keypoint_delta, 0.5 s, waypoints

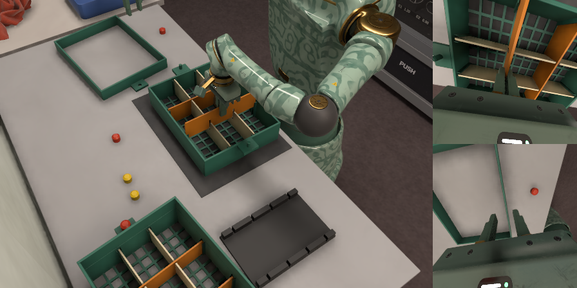R -283 787 1216, 0 100 1, 72 -1 69, 34. L 18 838 785, 0 100 -1, -54 0 84, 3. Base. Camera 935, 0 79 62, 100 0 0

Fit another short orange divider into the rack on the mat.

L501541500502500497497500504 B500500500
